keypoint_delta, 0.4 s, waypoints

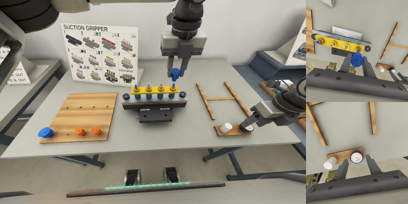R 390 367 178, 0 100 0, 100 0 5, 53. L 79 219 300, 0 100 0, 100 0 5, 32. Base. Head -3 52. Camera 426, 0 79 61, 100 0 0

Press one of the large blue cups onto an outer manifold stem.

R500500500 L503515502496500501505501501 B500500500 E500500
